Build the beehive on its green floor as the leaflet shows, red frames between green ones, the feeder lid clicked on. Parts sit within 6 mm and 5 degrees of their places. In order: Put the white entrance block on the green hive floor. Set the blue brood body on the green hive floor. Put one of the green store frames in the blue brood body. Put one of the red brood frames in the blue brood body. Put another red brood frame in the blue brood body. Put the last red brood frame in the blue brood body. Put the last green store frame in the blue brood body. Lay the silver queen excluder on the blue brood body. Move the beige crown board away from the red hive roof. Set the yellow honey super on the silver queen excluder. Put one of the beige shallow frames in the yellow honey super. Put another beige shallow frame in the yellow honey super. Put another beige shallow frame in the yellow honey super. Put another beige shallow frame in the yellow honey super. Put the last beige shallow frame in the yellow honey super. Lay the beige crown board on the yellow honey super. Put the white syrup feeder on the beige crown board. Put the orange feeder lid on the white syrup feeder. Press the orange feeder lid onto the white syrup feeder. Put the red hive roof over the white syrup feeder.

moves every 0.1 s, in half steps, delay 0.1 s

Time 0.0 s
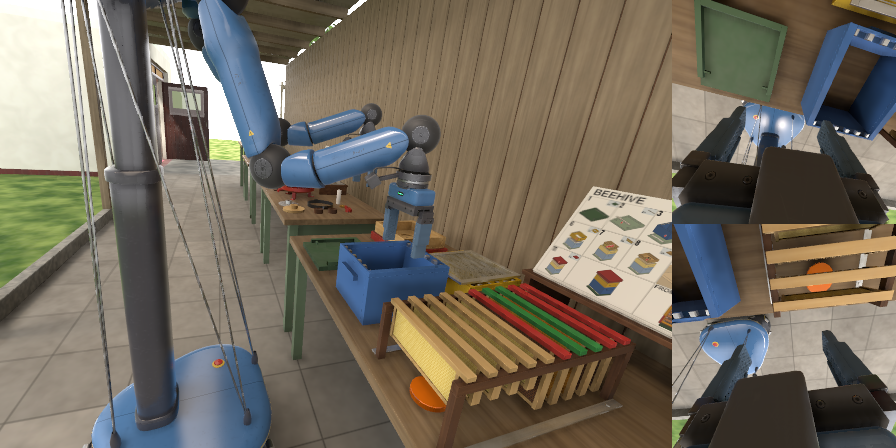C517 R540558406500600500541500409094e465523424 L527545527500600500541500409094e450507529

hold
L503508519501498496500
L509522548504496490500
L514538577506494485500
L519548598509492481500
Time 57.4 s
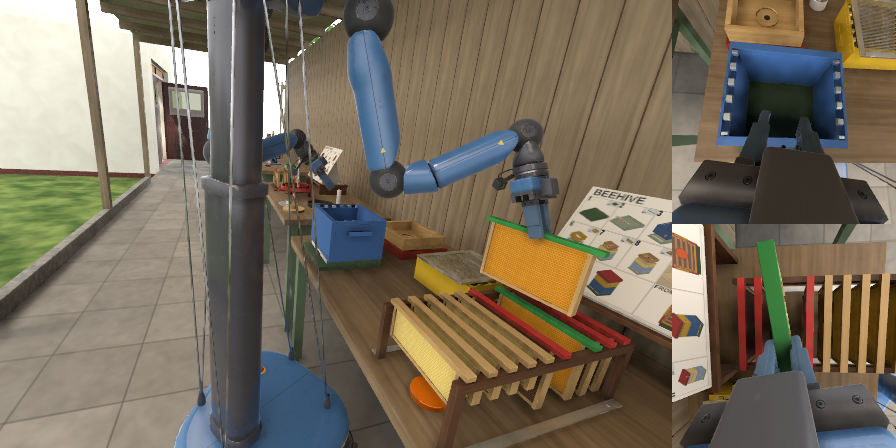C517 R617547419524591467419500442019e531528447 L499558565563577514521500402036e411526498

R480490617500436500500
R477494618500434500500
R474498618500434500500
R470498618500434500500
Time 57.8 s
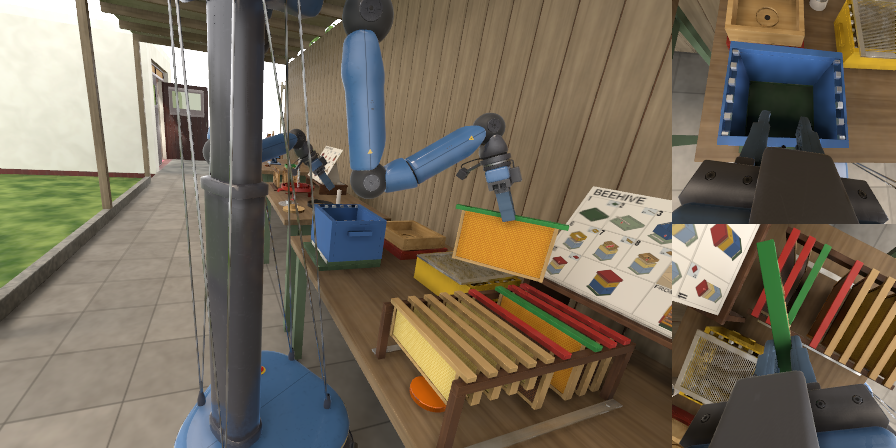C517 R612545442536591480451500413019e523530449 L499558565563577514521500402036e411526498

R463498620502434501500
R459500622502434501500
R456500623500434500500
R453500623501434498500
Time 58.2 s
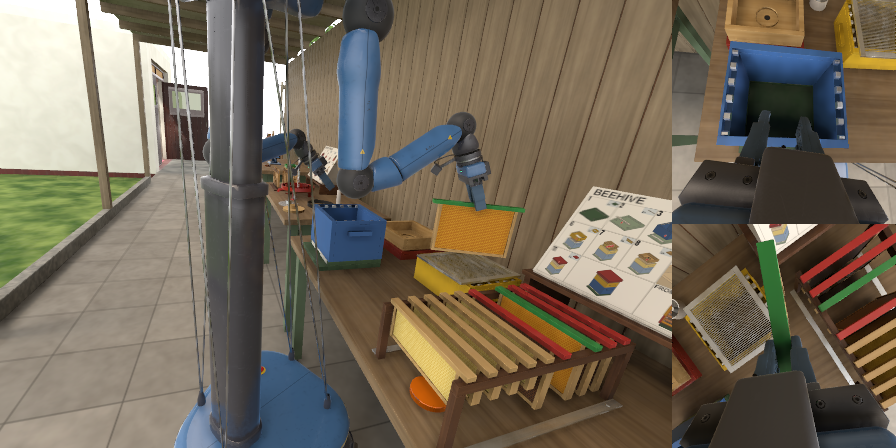C517 R604545468541591499499499400019e514530450 L499558565563577514521500402036e411526498

R450498626503434499500
R445498625502434501500
R441498624502436501500
R438498625502436501500
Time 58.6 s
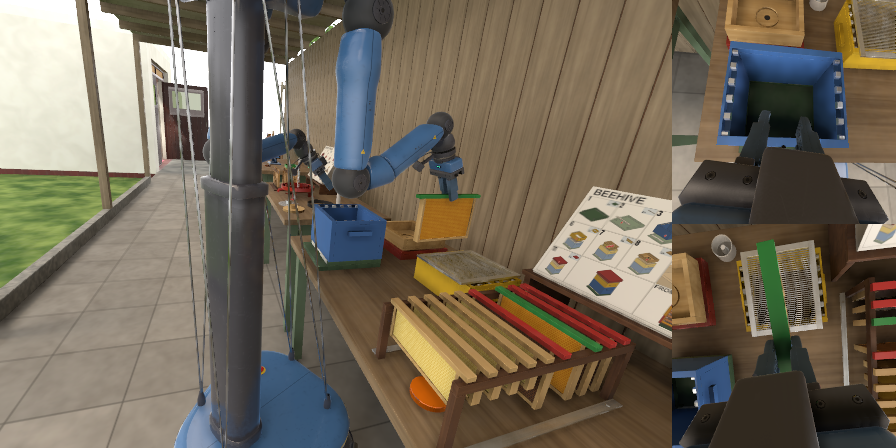C517 R593545495536591519547499412019e511530449 L499558565563577514521500402036e411526498

R435496623500436500500
R431496620500436500500
R428494618502438501500
R426494617502440501500
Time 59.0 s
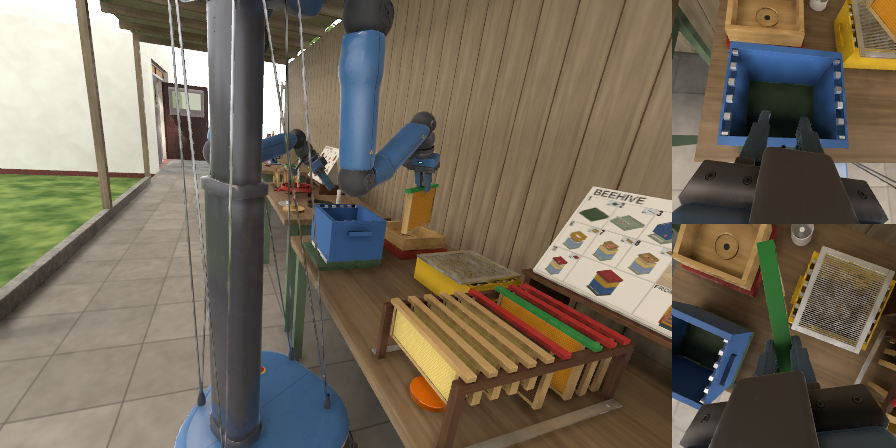C517 R578544522524591533583499444019e515530452 L499558565563577514521500402036e411526498

R423492615502442501500
R421490613500444500500
R418490611500444500500
R416490607501446503500
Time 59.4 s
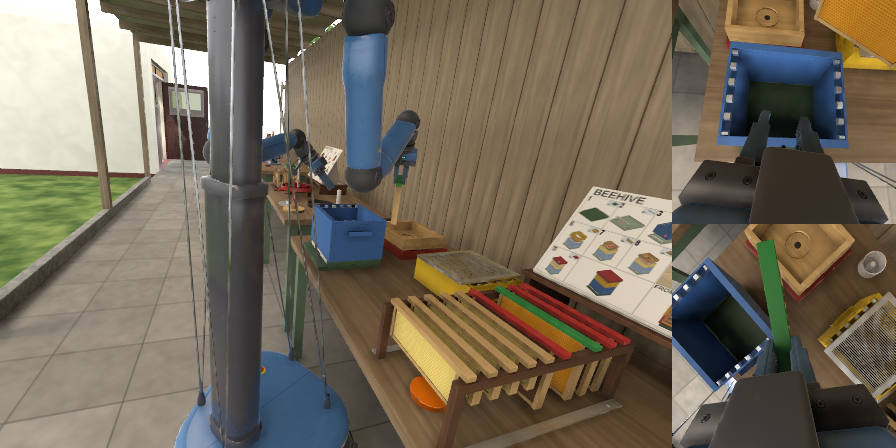C517 R561543547507591540599499484019e520529463 L499558565563577514521500402036e411526498

R414488603501448503500
R415486599502452501500
R426486582502460501500
R441488561500470500500
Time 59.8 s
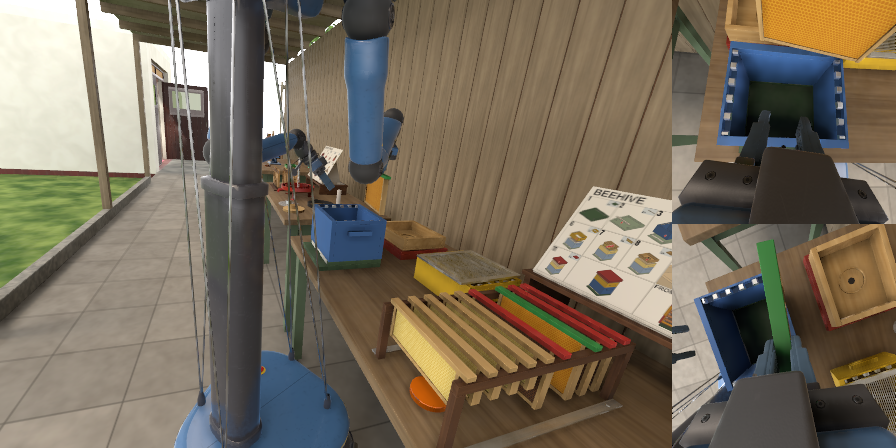C517 R543541569491591539598500522019e523525478 L499558565563577514521500402036e411526498

R466492535500484500500
hold
R500498500
hold
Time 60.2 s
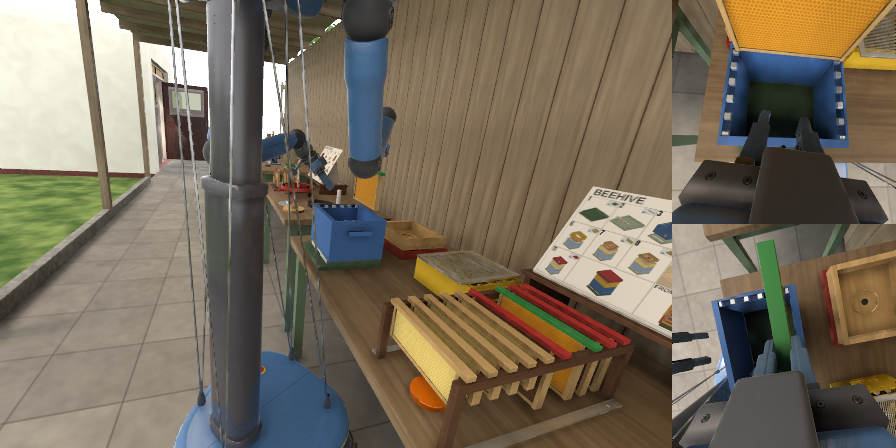C517 R536539575487592538595500532019e523522485 L499558565563577514521500402036e411526498

R500502500
R497530501502498501500
R496568499
R498600499503500499500
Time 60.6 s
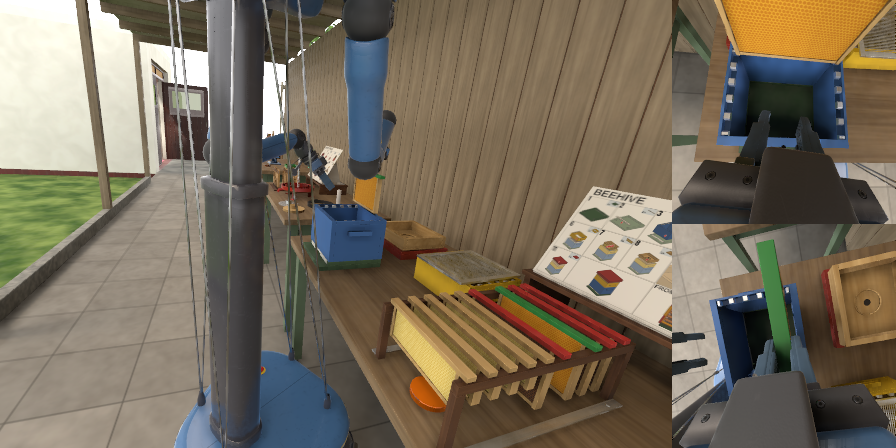C517 R536544575486591539594500533019e522523484 L499558565563577514521500402036e411526498

R500618500504500501500
R498616499
R498606499503500499500
R500586500
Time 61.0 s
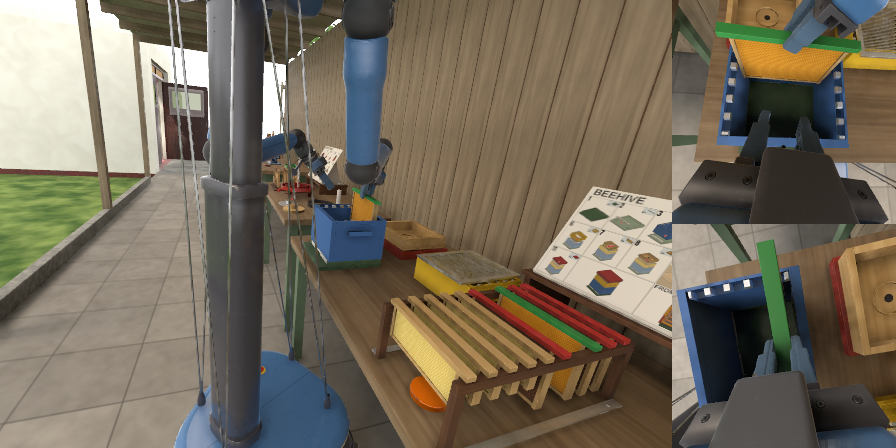C517 R536569576485590541594500533019e520526476 L499558565563577514521500402036e411526498

R501566498
R502542497
R503524495
R502514497497502501500
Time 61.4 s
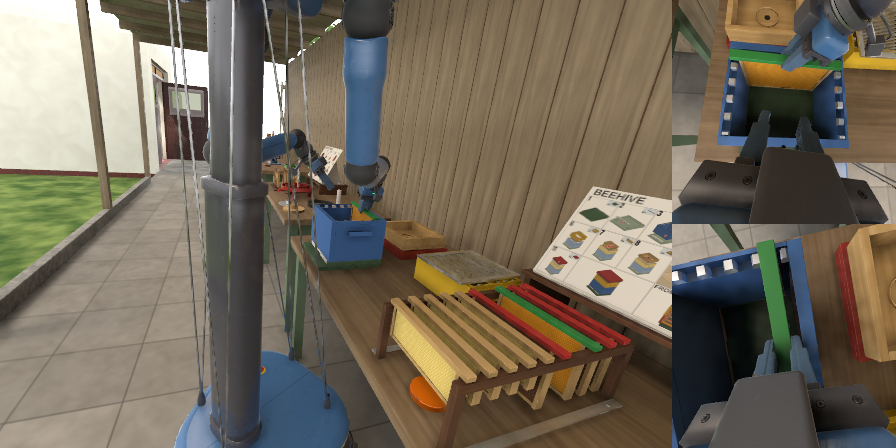C517 R536583575486590541594500533019e520526475 L499558565563577514521500402036e411526498

R501514498496500499500
R500512500497500498500
R500512500
hold
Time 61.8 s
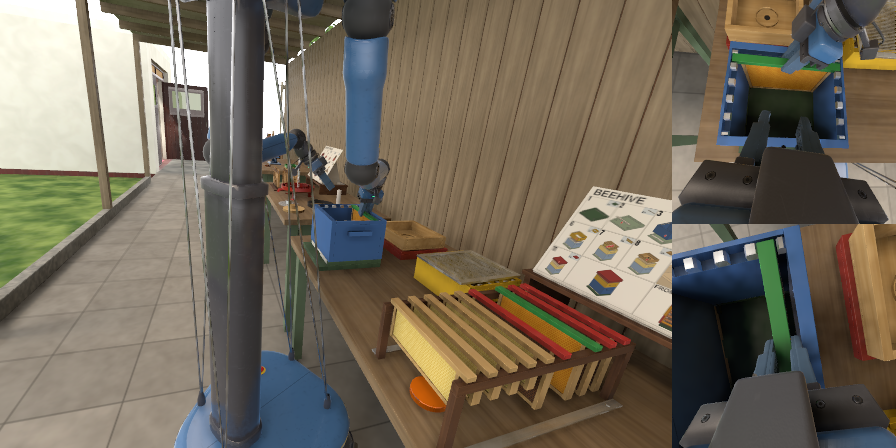C517 R537586575487591539595500532019e520526476 L499558565563577514521500402036e411526498

hold
hold
R498500499500500500510
R498500499500500500504
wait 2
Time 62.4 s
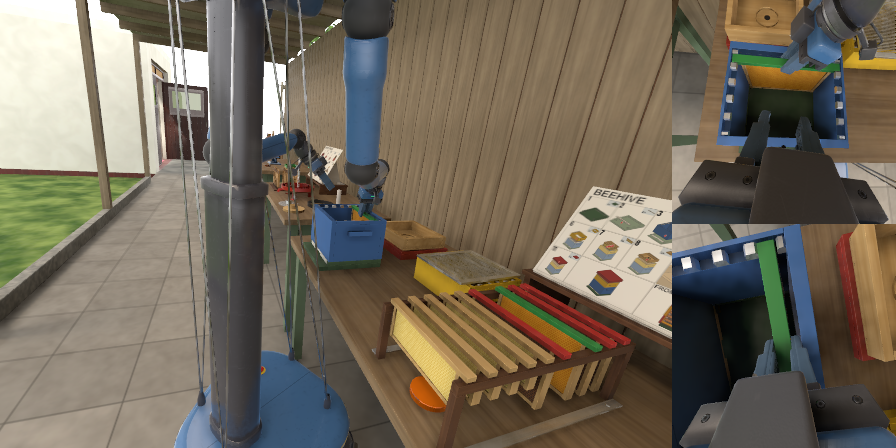C517 R536586575487591539595500533024e520526476 L499558565563577514521500402036e411526498

R500500500
hold
R502486501
R500454500
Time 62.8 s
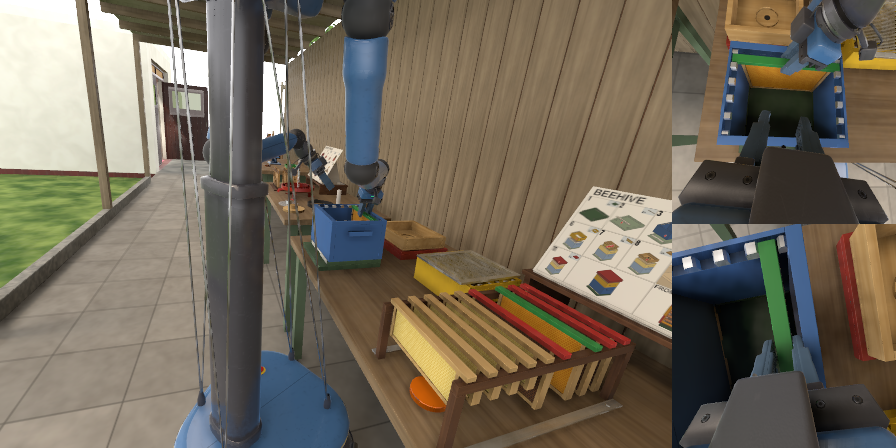C517 R536586575487591539595500533023e520526476 L499558565563577514521500402036e411526498

R509424494500504500500
R529408479500516500500
R553410462498532499500
R578424444497546498500
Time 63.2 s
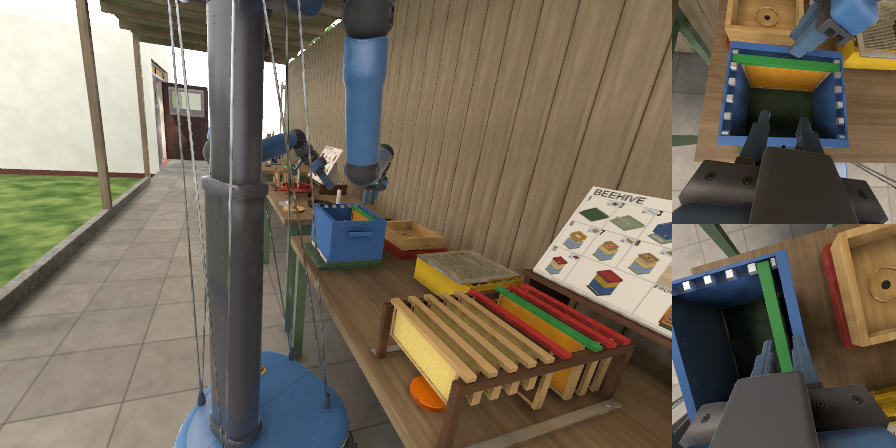C517 R543567571492591540598499520023e520527473 L499558565563577514521500402036e411526498

R592442430497556498500
R597454419498562499500
R596466411497564498500
R592476406497564498500
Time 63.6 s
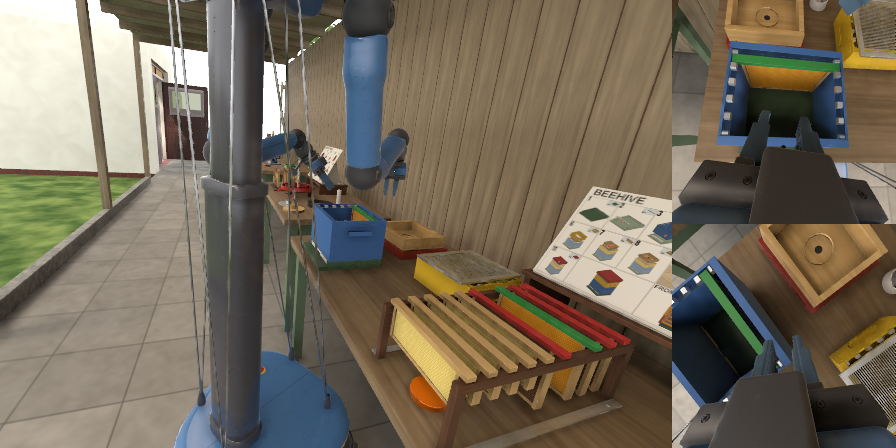C517 R564556553511592538597498476023e520528465 L499558565563577514521500402036e411526498

R590482402497566498500
R586486397496566499500
R580492395497566501500
R578498391498566499500
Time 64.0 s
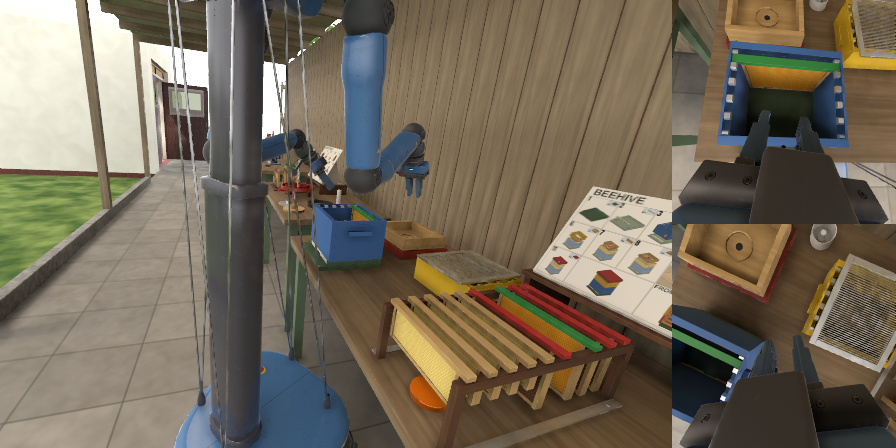C517 R582553531527593526574497433023e519530459 L499558565563577514521500402036e411526498

R573500388497566498500
R566504383497566501500
R561508380497566501500
R558512377498566499500
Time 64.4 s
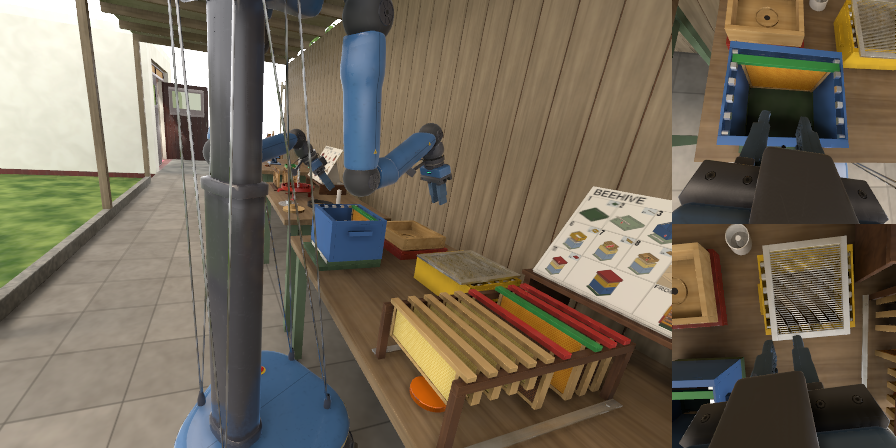C517 R595553509535593512539497408023e518530455 L499558565563577514521500402036e411526498

R552516376498564499500
R546518371498564499500
R539522369498564499500
R535524369498564499500
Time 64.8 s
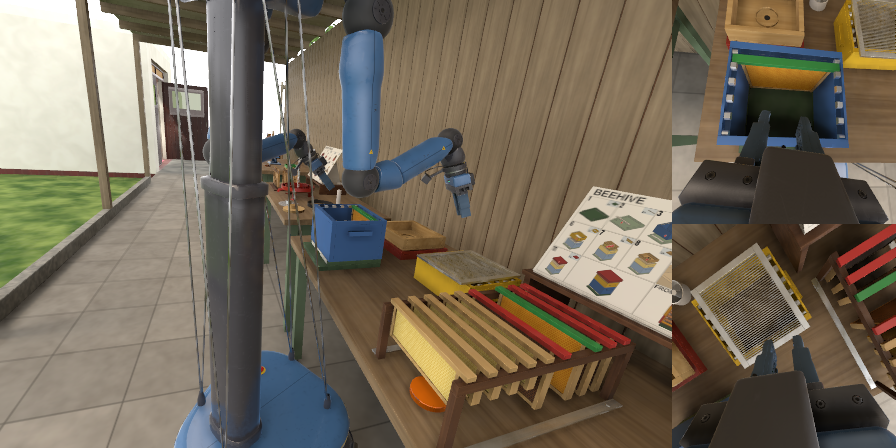C517 R606556482537593493491497400023e517530452 L499558565563577514521500402036e411526498

R528526368498562499500
R521530368499558497500
R515534369499556497500
R508534369498556499500
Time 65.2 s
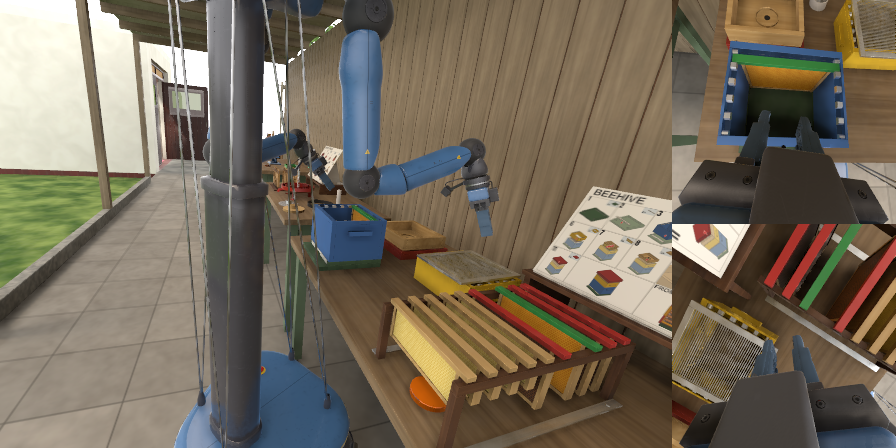C517 R612564449530593477444497417023e518530450 L499558565563577514521500402036e411526498

R502536370499554497500
R497538371499552497500
R491540372498550496500
R484542375498546496500
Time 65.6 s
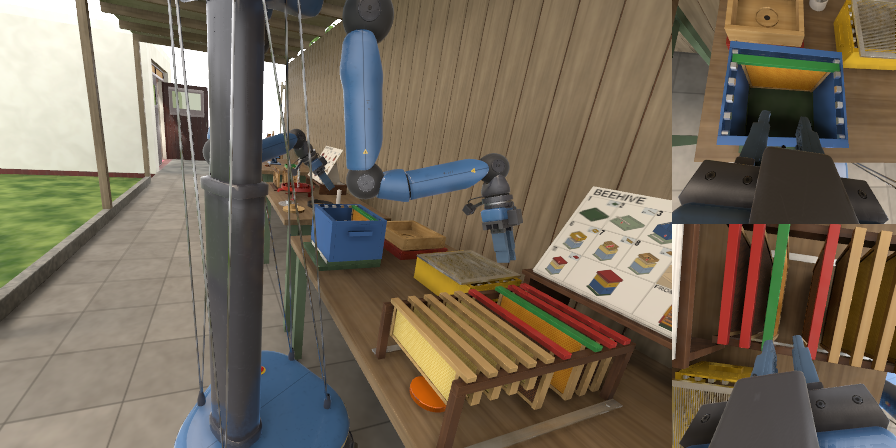C517 R612570425521592468419499442023e520530449 L499558565563577514521500402036e411526498

R478540388498540496500
R479534410497530498500
R485524441498518499500
R492510473498508499500
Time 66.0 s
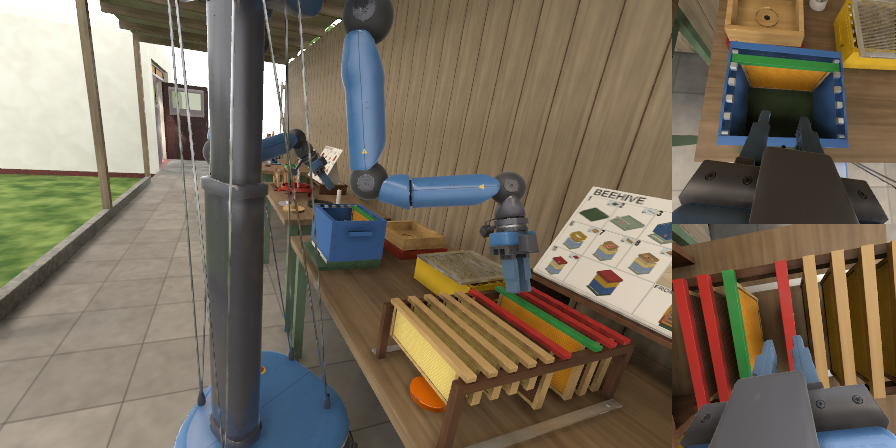C517 R607579401514592462406500466023e523530446 L499558565563577514521500402036e411526498

hold
hold
hold
R498526499500500500510
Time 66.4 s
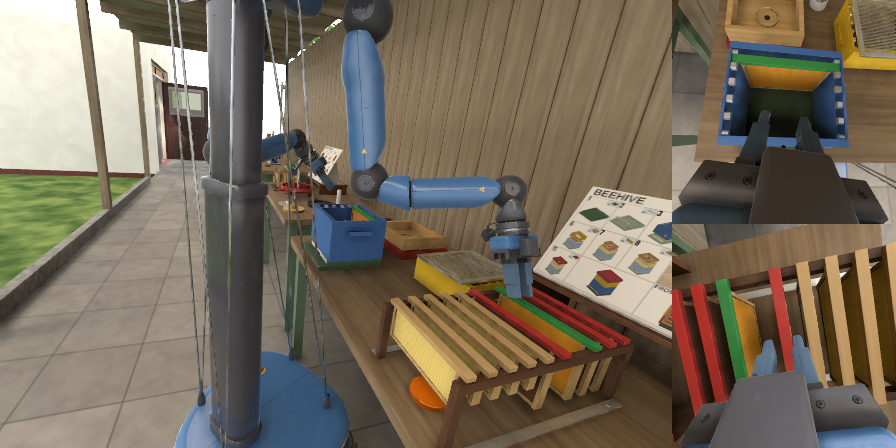C517 R607579401514591462406500467023e522530446 L499558565563577514521500402036e411526498

R498550499
R500558500
R500554500
R500546500
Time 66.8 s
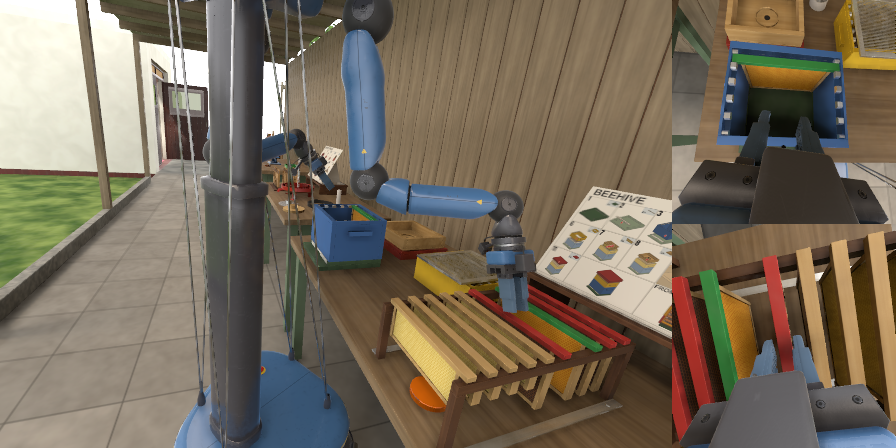C517 R607591401513591462406500467033e523530446 L499558565563577514521500402036e411526498

R500534500
R499518502
hold
hold
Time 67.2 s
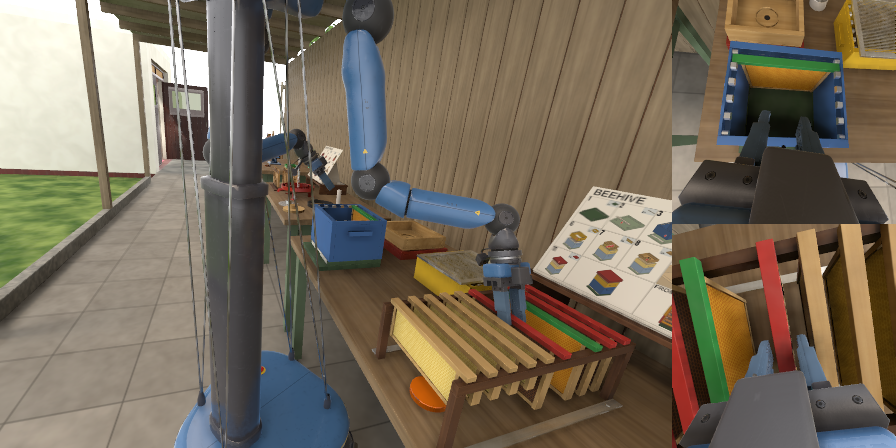C517 R607596401513591461406500467033e523530445 L499558565563577514521500402036e411526498

hold
R500498500500500500466
hold
hold
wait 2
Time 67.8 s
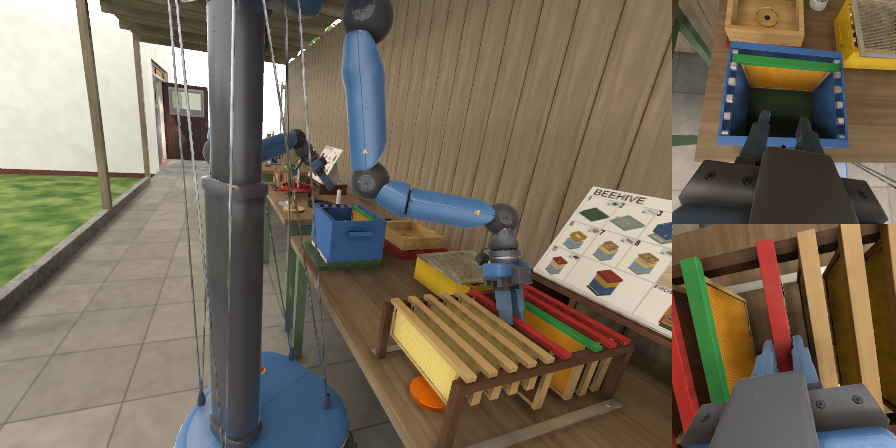C517 R607596401514591462406500467020e523530446 L499558565563577514521500402036e411526498

hold
R500488500
R500464500
R500432500
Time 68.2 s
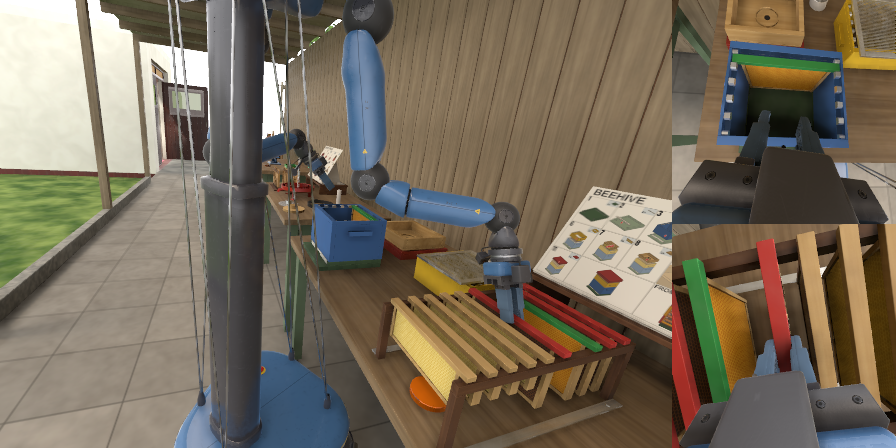C517 R607592401513591462406500467019e523530446 L499558565563577514521500402036e411526498

R500406500
R500390500
R501382498
R501384498
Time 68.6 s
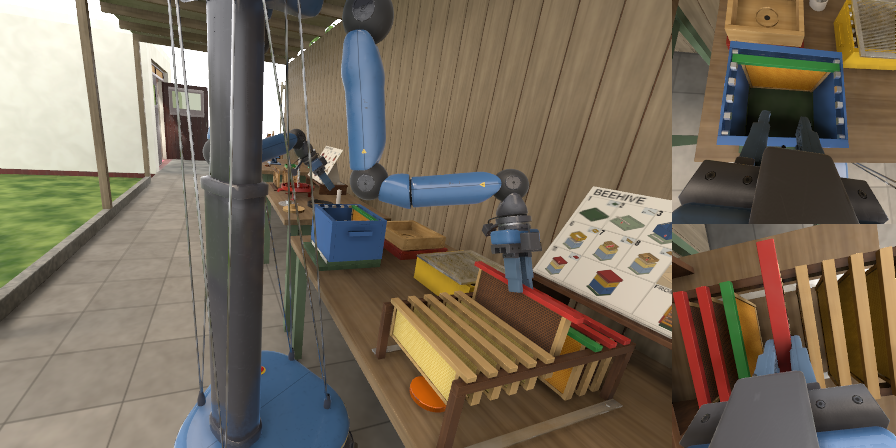C517 R607569401514591462406500467019e523530445 L499558565563577514521500402036e411526498

R502390501
R505408521500490500500
R512436552500472500500
R515458583500454500500
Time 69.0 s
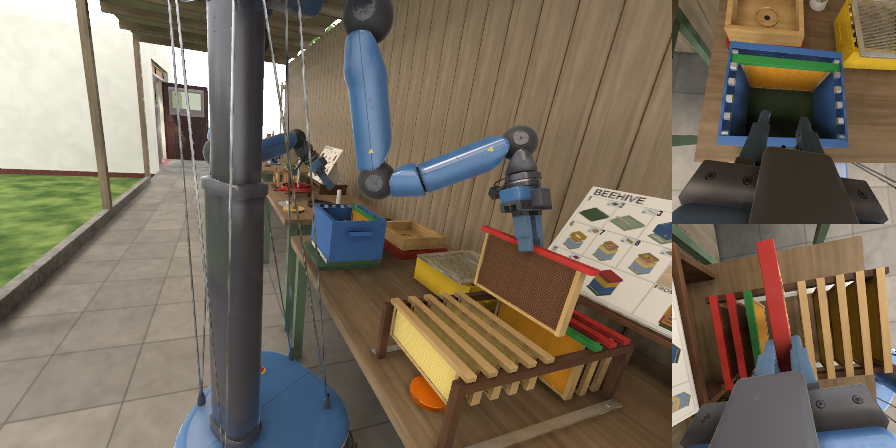C517 R608550406517591464409500458019e527529445 L499558565563577514521500402036e411526498

R512474606500444500500
R507484617500440500500
R501490618500438500500
R496496619500436500500
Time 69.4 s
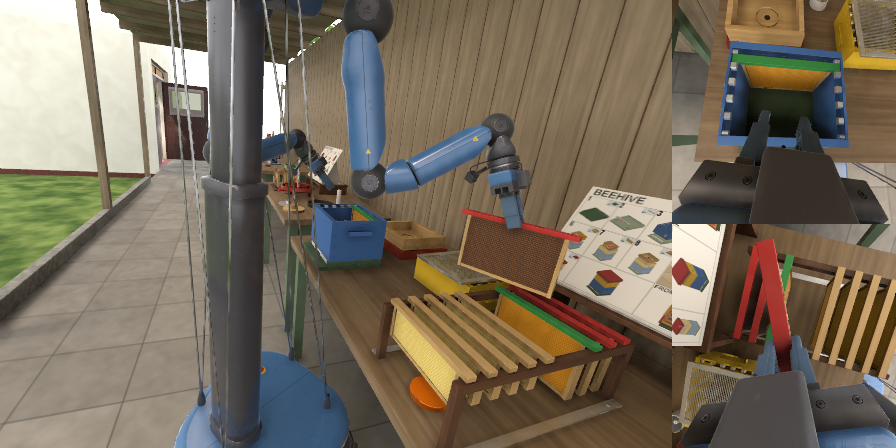C517 R610546428530591472432500426019e523530448 L499558565563577514521500402036e411526498

R490498620500436500500
R484498618502436501500
R479498619502436501500
R473498620501436498500
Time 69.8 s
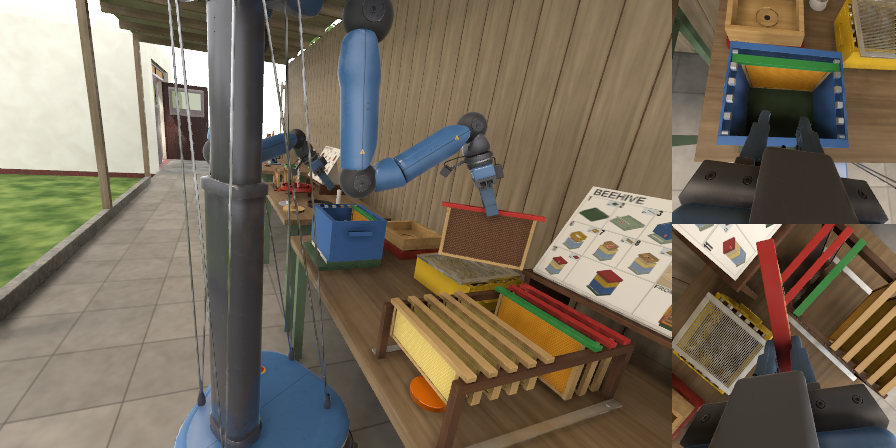C517 R606545457540591492481499402019e514530450 L499558565563577514521500402036e411526498

R469500619501438498500
R463500620502438501500
R456500620502436501500
R451498620502436501500
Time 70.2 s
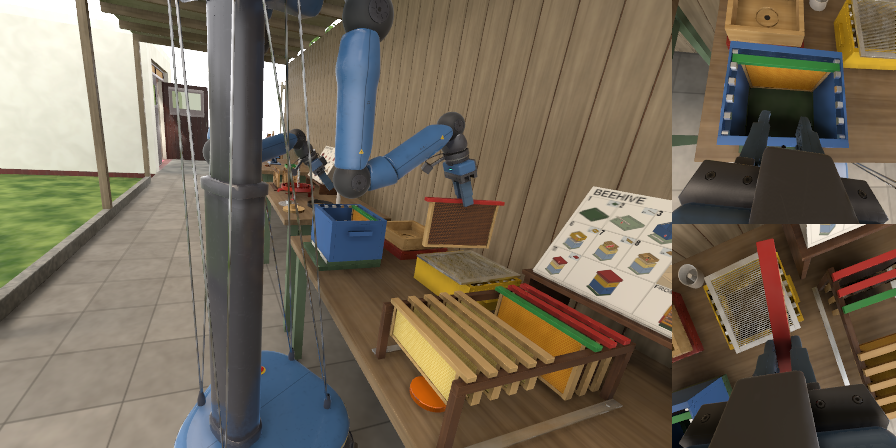C517 R598545484539591511528499404019e511530449 L499558565563577514521500402036e411526498

R446498621502436501500
R441496620502438501500
R435496618500438500500
R430496615500440500500
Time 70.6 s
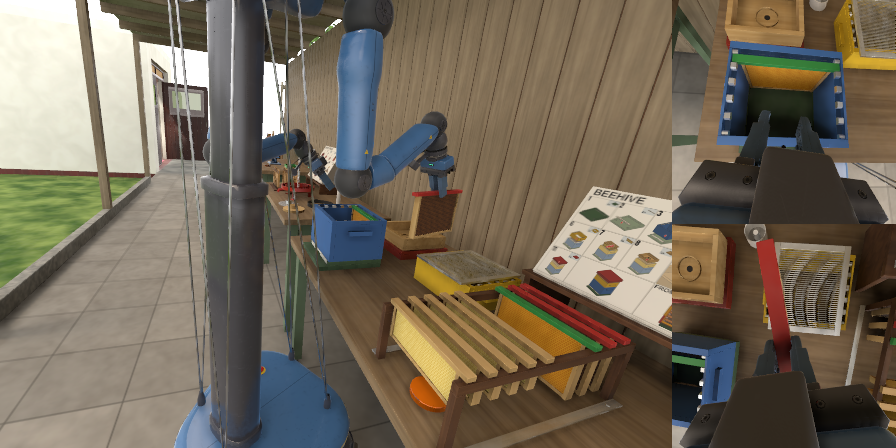C517 R587545507531591526565499424019e512530450 L499558565563577514521500402036e411526498

R427496612502442501500
R424494610502442501500
R420494605502444501500
R418492601502446501500
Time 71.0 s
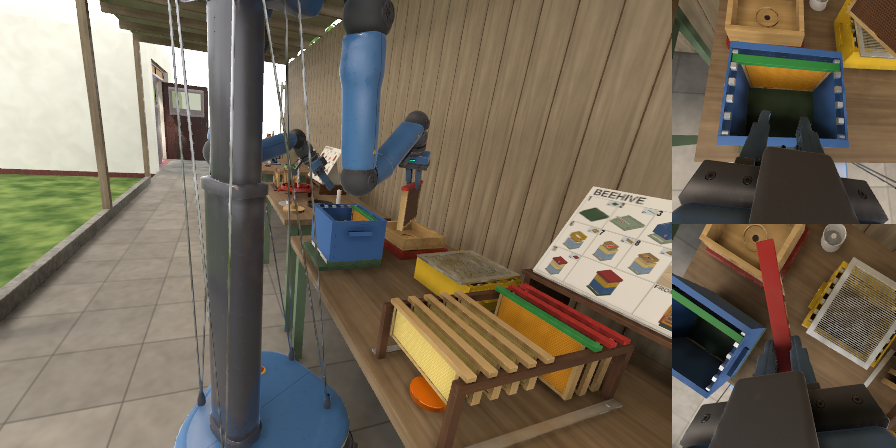C517 R571544531517591537591499459019e516530455 L499558565563577514521500402036e411526498

R415492599502448501500
R408490597502450501500
R406490593500452500500
R405490588500454500500
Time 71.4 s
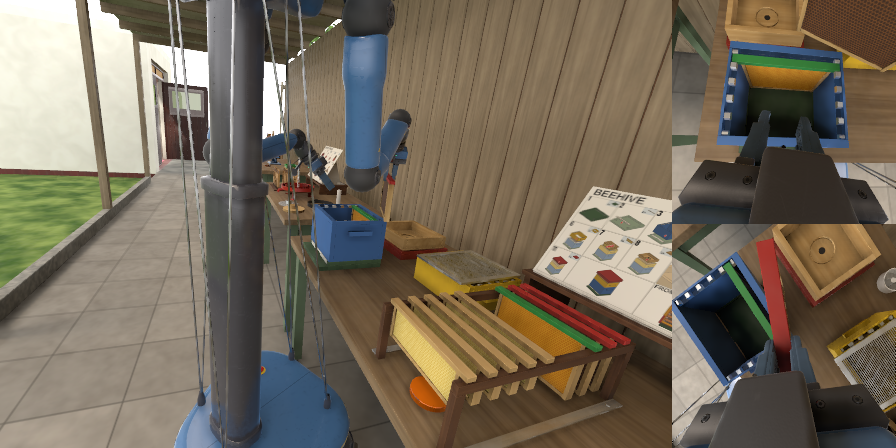C517 R551542552502591540600499497019e519529465 L499558565563577514521500402036e411526498

R403488584502456501500
R413488573501462503500
R431490554501472503500
R456494533502484501500
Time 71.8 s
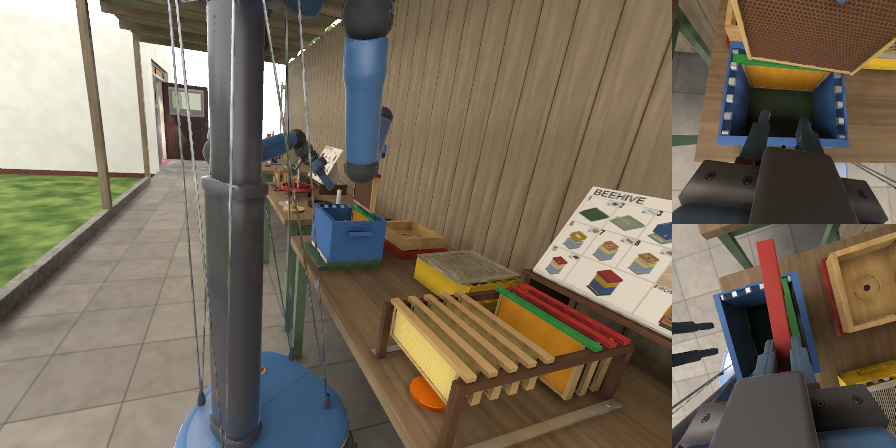C517 R530540570488592538596500530019e519525480 L499558565563577514521500402036e411526498

R481496514
R496496502500498500500
R501498498
hold
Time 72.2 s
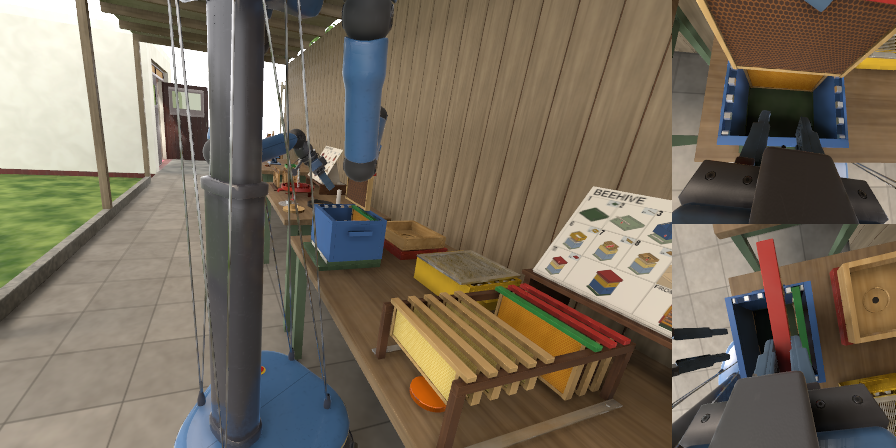C517 R528540572487591538594500533019e519524481 L499558565563577514521500402036e411526498

R502520501
R502558501502500501500
R501592498
R501614498504502501500
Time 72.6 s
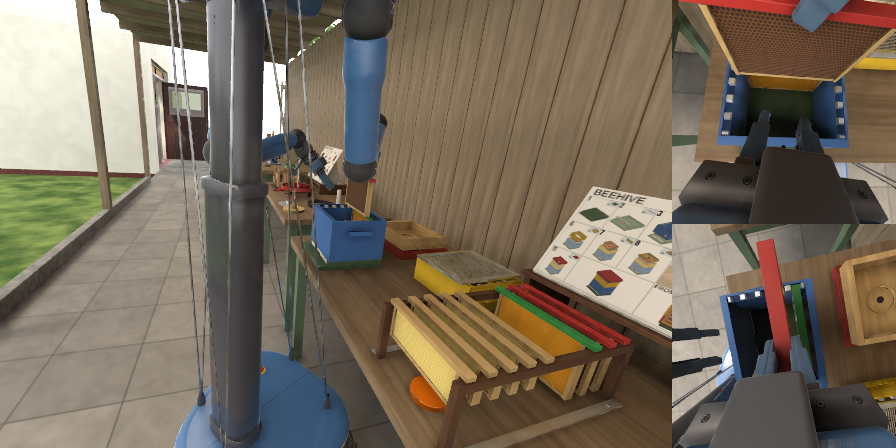C517 R528548572486591539594501533019e518525479 L499558565563577514521500402036e411526498

R501618498
R501610498502500501500
R500592500502500501500
R500572500
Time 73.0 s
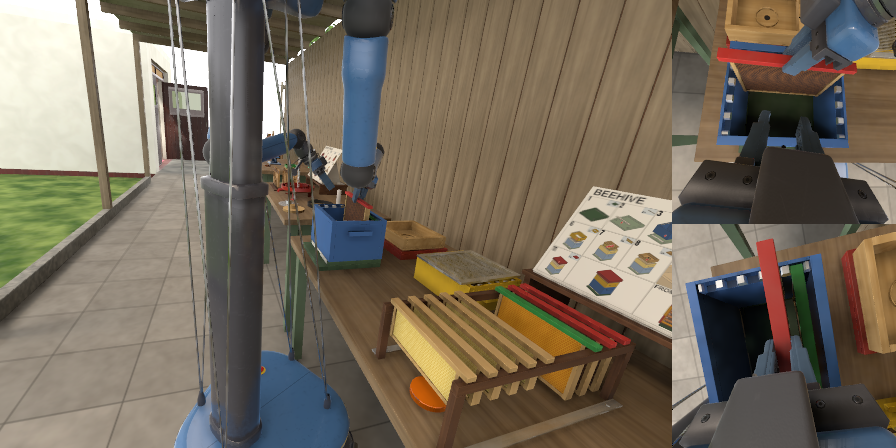C517 R528573572485590541595501533019e517527472 L499558565563577514521500402036e411526498

R499550497
R502530494
R502518494498500499500
R501514498497500498500
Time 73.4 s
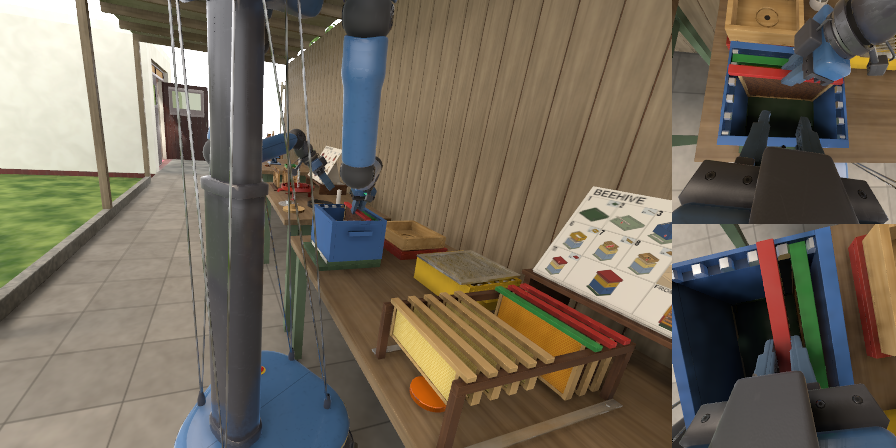C517 R528584572486590541595500532019e517528470 L499558565563577514521500402036e411526498

R500514500496500499500
R500510500
R500506500
hold
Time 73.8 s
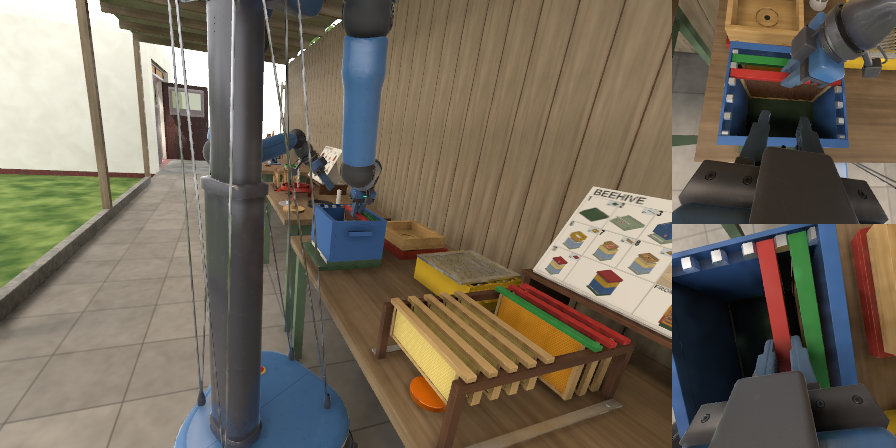C517 R528586572486591539595501532019e517527472 L499558565563577514521500402036e411526498

hold
R498502499500500500510
R500502500500500500509
hold
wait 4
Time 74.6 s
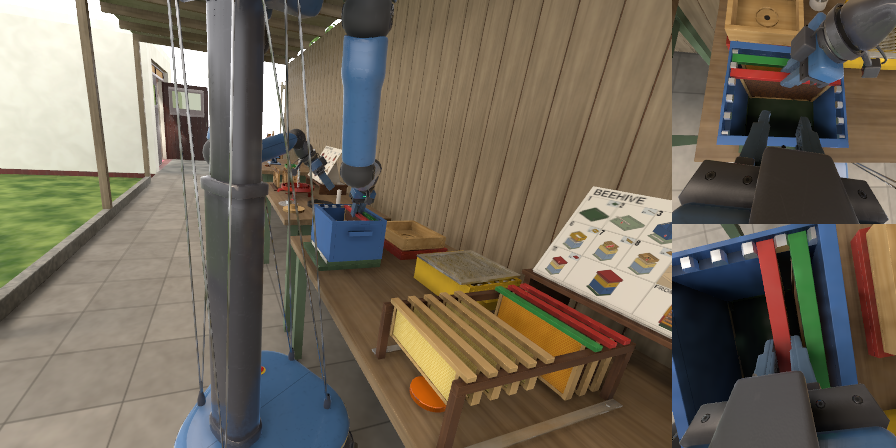C517 R528586572487591539595500532023e517527472 L499558565563577514521500402036e411526498

hold
R500480500
R498446499
R508420488500508500500 L498498499500498500500
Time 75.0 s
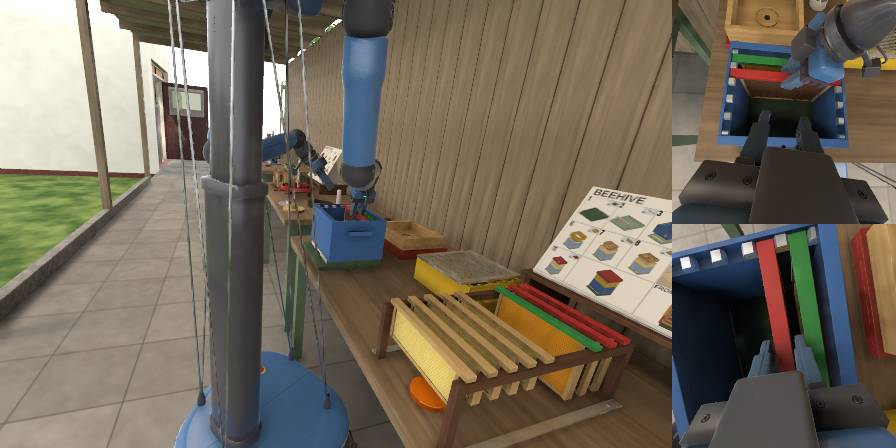C517 R528583572486591539595500532028e517527471 L499558565563577514521500402036e411526498

R527410472500522500500 L498496499
R549414451500538500500 L498494499500496500500
R565428431499552502500 L497494498500494500500
R575446416499562502500 L497494498501492498500
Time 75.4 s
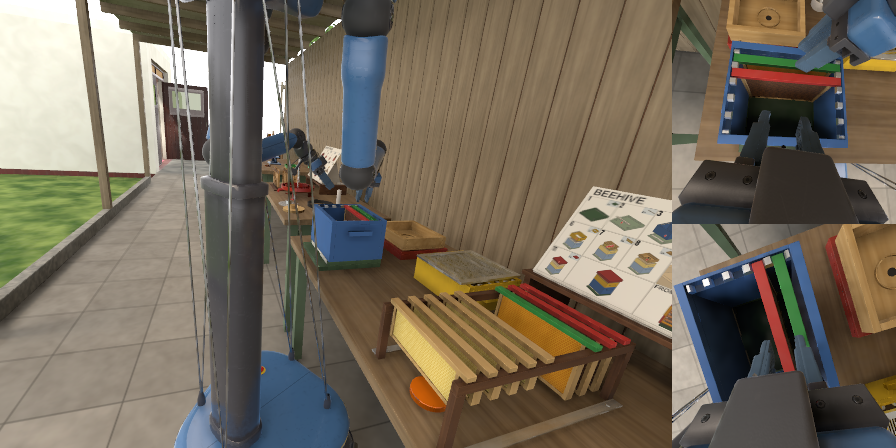C517 R534566566493591541599500517028e516529466 L499557565563577515523500403036e410526497

R579460411500564500500 L497494498501492498500
R581470408500564500500 L495496497500492500500
R580478405499564502500 L492496497500492500500
R580484402500564500500 L492496497500492500500
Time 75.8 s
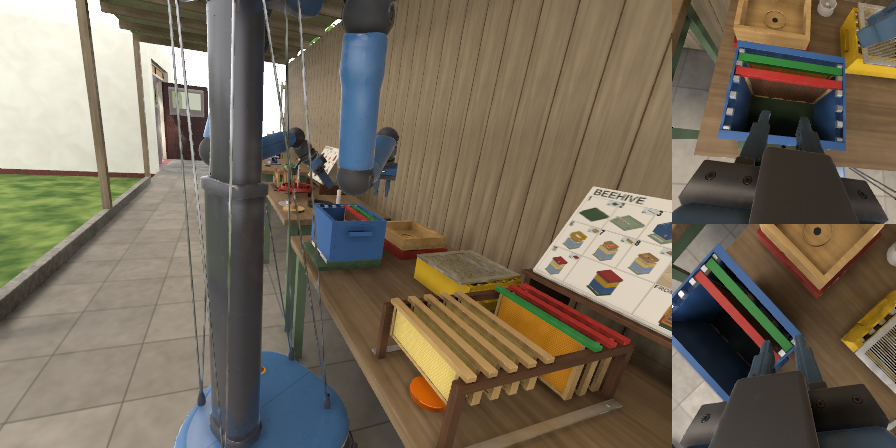C517 R553556544513591539593502464028e513530452 L498556565562576519530500405036e407525496

R582488399498564499500 L494498498500492500500
R582494396498564499500 L493498495500492500500
R581498393500566500500 L493498495500492500500
R581502390498566499500 L492500497500494500500
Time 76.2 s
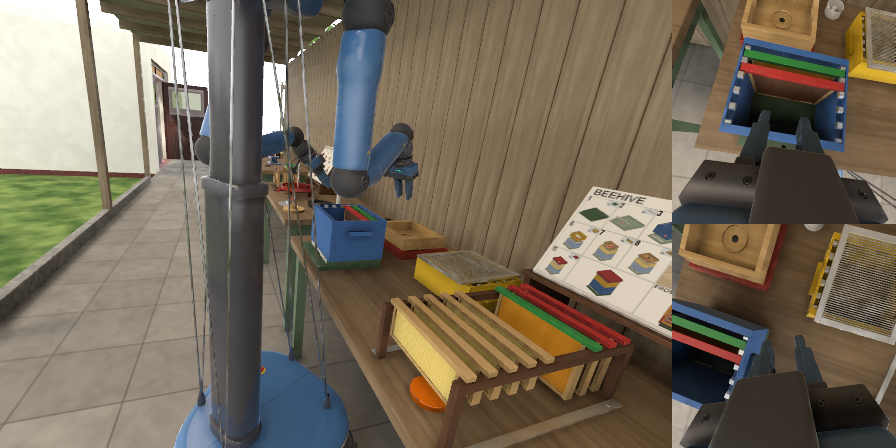C517 R571554522530591529566502425028e508530445 L496555564561576523536500407036e404524495

R581506390498564499500 L492500497500494500500
R578510391498562499500 L491500496500492500500
R577512388498562499500 L492500494500492500500
R576514387498562499500 L492500494500492500500
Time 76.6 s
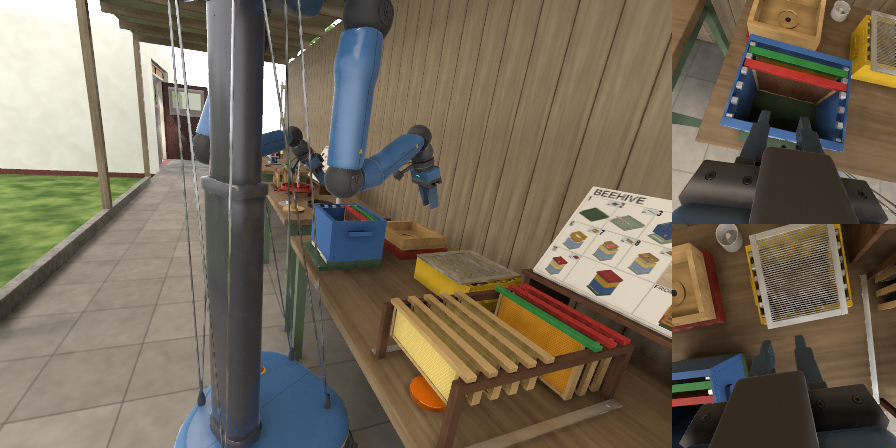C517 R586555501538591514530502405028e506530445 L495555563560576526540500408036e402523494

R575518389498560499500 L491500496500492500500
R572522389498558499500 L491502496500492500500
R570524388498558499500 L492502494500494500500
R570524388497558501500 L490500493500494500500
